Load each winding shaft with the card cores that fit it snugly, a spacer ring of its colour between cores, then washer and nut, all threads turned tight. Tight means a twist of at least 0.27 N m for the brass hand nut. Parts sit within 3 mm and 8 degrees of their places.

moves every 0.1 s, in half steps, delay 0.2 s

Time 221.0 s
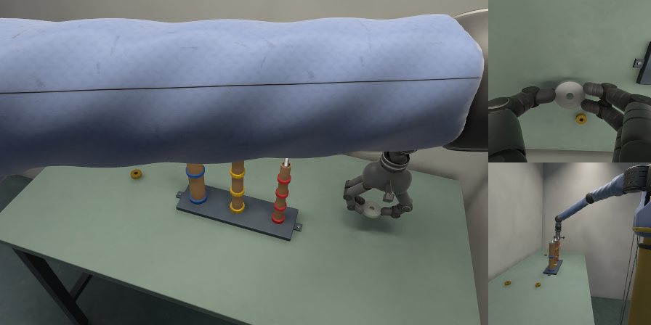C545 R590693401499600501405499530041t500466658i515530660m485530660e552543319

R432410507e499462480
R432410507e497460486
R432410507e496458490
R430412507e495464488
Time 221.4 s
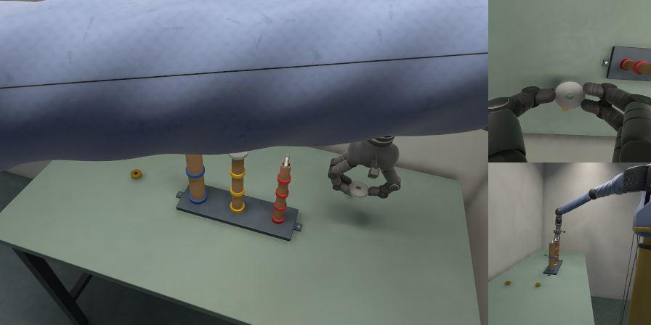C545 R576674403499600501405499530041t500466658i515530660m485530660e552532311

R428412505e496466490
R424416507e494466498
R420420507498500500500e494468502
R412432508e496480504
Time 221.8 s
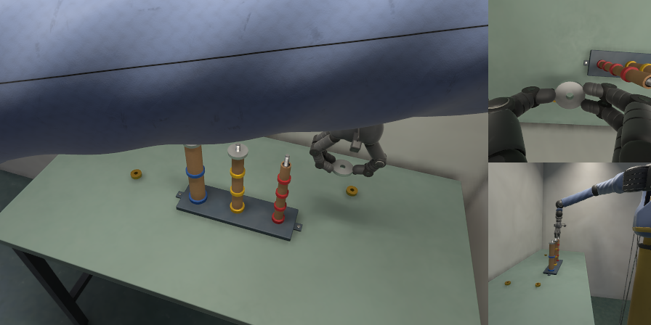C545 R562657404499600501405499530041t500466658i515530660m485530660e551522305

R404446508
R396470511
R398490510
R424514509
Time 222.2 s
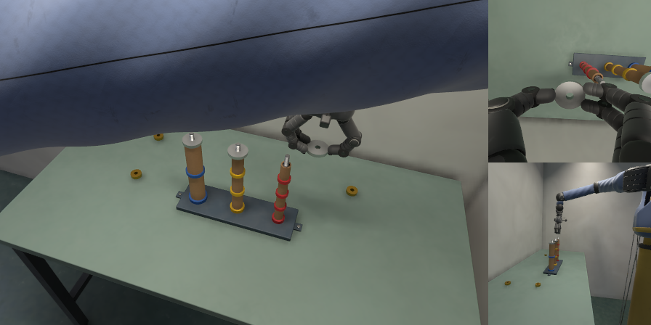C545 R545644405500600500405500530041t500466658i515530660m485530660e550516303

R454526504e505528524
R480522501e505524514
hold
hold
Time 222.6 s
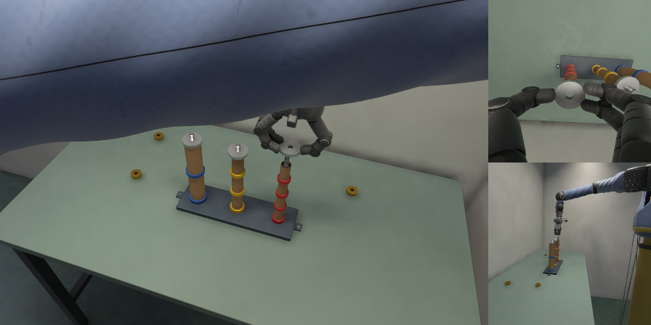C545 R531647407500600500405500530041t500466658i515530660m485530660e550518307

hold
hold
hold
hold
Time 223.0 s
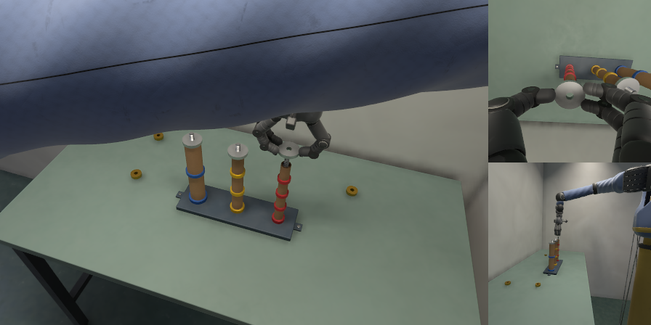C545 R531648407499600500405499530041t500466658i515530660m485530660e550519307

hold
R496506500502500502500
R494514500
R494520498
R496522498502500500500
R496524500
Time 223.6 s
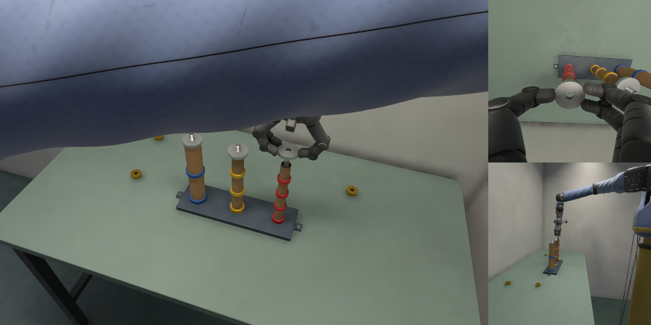C545 R531649407498600501405498530041t500466658i515530660m485530660e550520307

R498524500
R498526500
R496524500e503522516
R496514500
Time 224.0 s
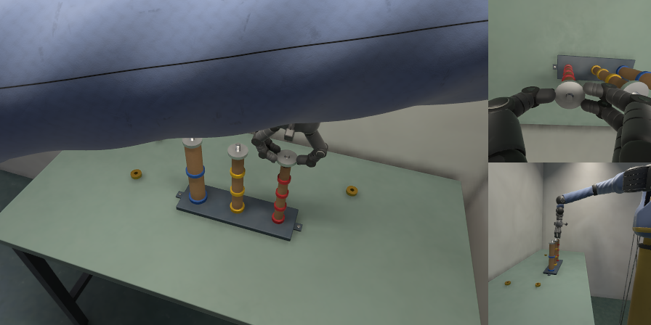C545 R531655407498600501405497530041t500466658i515530660m485530660e551522308

hold
hold
Rt500503499i500498500m500498500
R498496500t500501500i500499500m500499500
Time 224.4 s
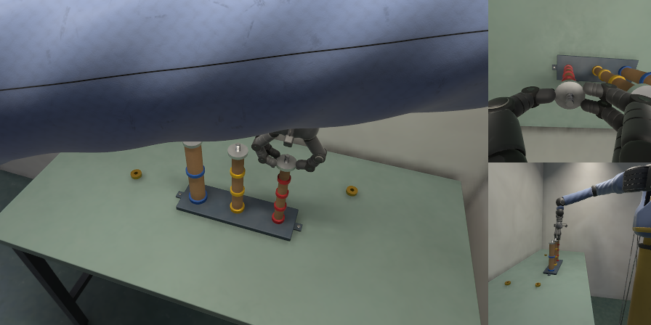C545 R531658407498600502405497530041t500466658i515530660m485530660e551524308

Rt500499500i500501500m500501500
Rt500498500i500502500m500502500
R496496500t500497501i500503500m500503500
R496492500i500503500
R496472500
R492450502t500500499i500502500m500502500
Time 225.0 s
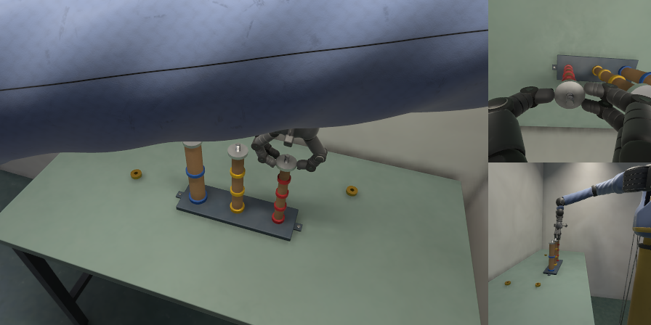C545 R531658407498600502405497530045t500464658i515532660m485532660e551524308

R470434509t500501499e496482510
R441432521t500501500e497486524
R413448534e498500548
R398468541498500500500e497504570
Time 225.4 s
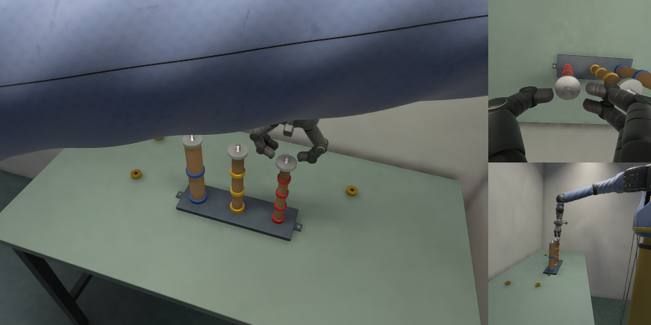C545 R529650407498600502405498530048t500463658i515534660m485534660e550520307

R392480543e496512582
R390484543e494516586
R390486541e492522588
R390486541e488520593
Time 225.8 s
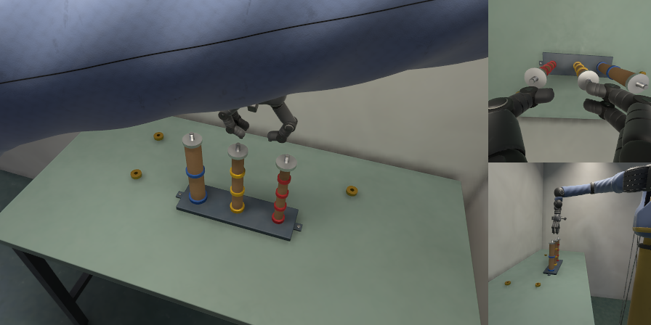C545 R510642415498600501405498530048t500464659i515534660m485534660e550520318

R390486541e484518595
R390488541e478522601
R392492541e473526605
R392500541e469528605
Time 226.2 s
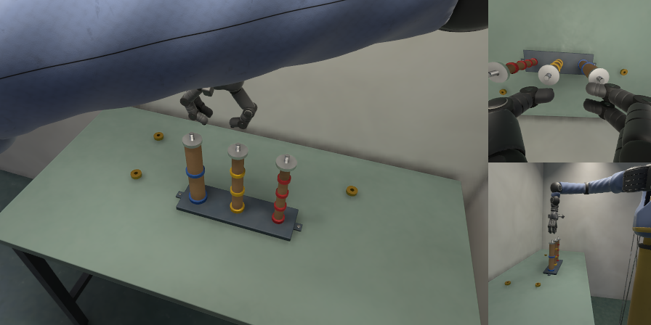C545 R488639424498600501405498530048t500464659i515534660m485534660e548523336

R394516537e463528606
R398530537500500500500e461532606
R407550534e458532600
R417566530e456528592
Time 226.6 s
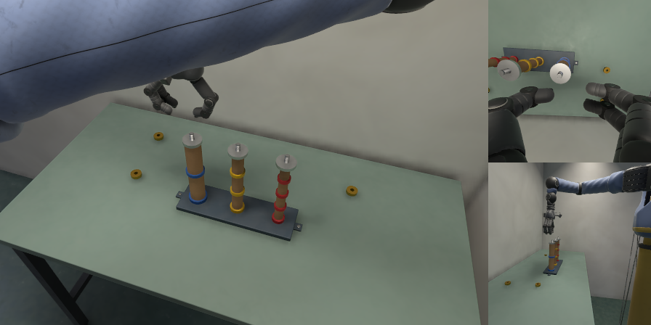C545 R465640432498600501405498530048t500464659i515535660m485534660e542528358

R429582525e454530584
R439588521e457530574
R443592519
R445592518
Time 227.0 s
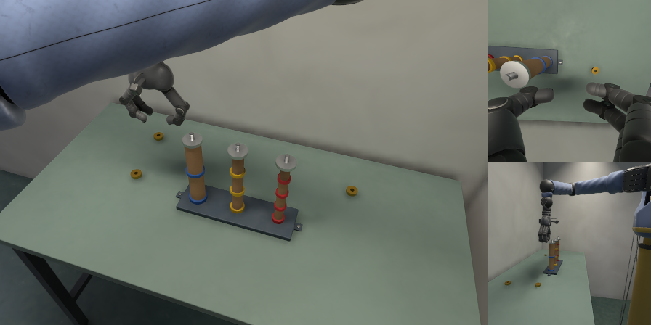C545 R448654439499600500405499530048t500464659i515535660m485534660e532535378

R445594516
R447594518
R449596518
R449596518
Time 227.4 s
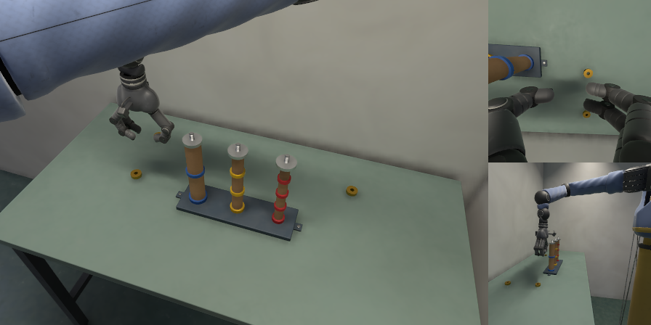C545 R436674443499600500405499530048t500464659i515535660m485534660e522541394

R453596514
R457592514500500502500
R470576509
R484556503
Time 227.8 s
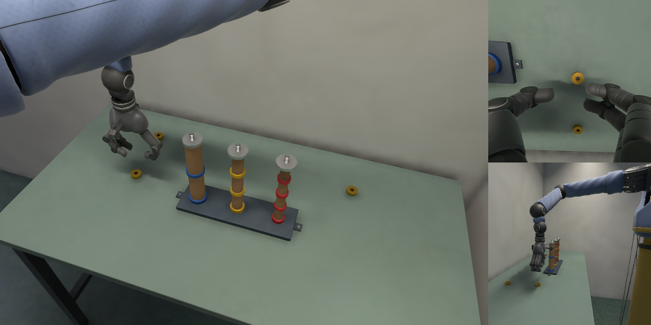C545 R425695448499600500405499531048t500464659i515535660m485534660e509550408

R496528498
hold
hold
hold
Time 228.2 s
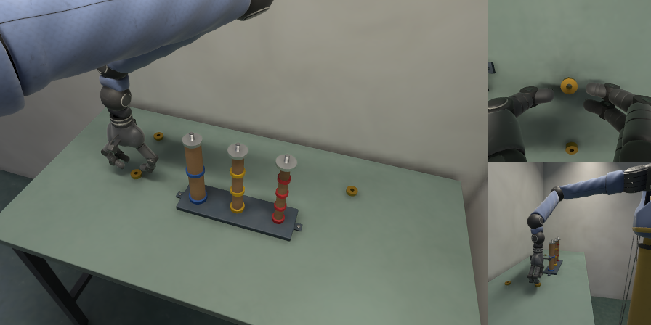C545 R421708449498600499405499530048t500464659i515535660m485534660e502556413

hold
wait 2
R502496496
hold
R502496496
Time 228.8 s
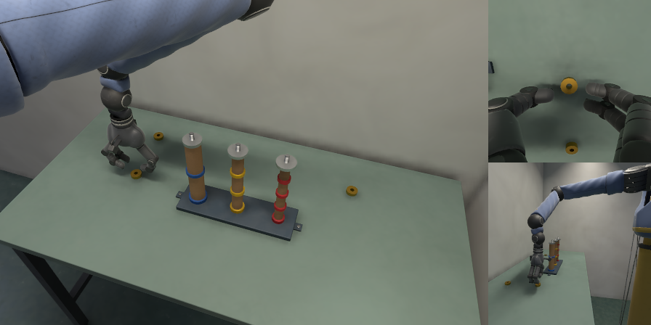C545 R421708449498600500405498530048t500464659i515535660m485534660e503556413

hold
hold
R500514496t500505500i500495500m500495500
R500530494
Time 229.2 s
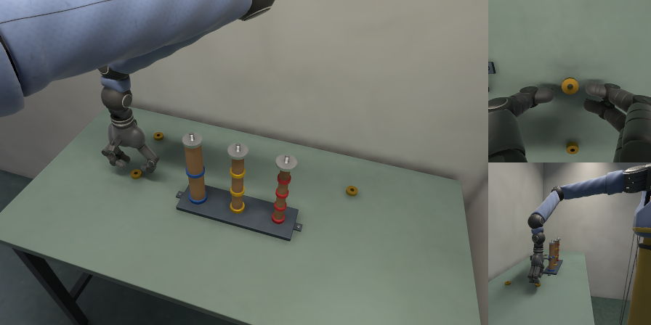C545 R421708449498600500405498530048t500464659i515535660m485534660e503556413

R500534494i500495500m500495500
R500530496i500499500m500499500
R500526496t500503499i500499500m500499500
R500522496t500500499e484510511
